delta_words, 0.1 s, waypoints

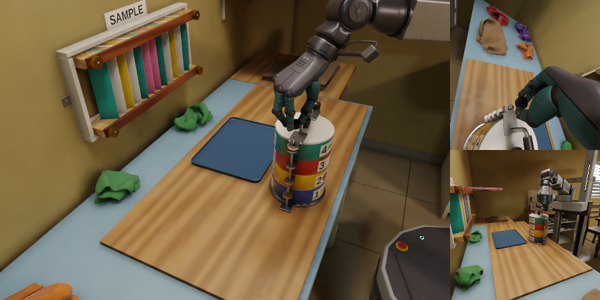R 136 374 622, 0 100 1, -89 1 -45, 18, tips 14 29 122, 23 63 123, 6 62 123, -8 28 64, -17 31 57. Base. Camera 640, -1 58 81, 100 2 0

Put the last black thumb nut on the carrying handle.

R down 12 tipaway 0 close 15t501513496i499494499m500494498r499500499l501500501 B500500500
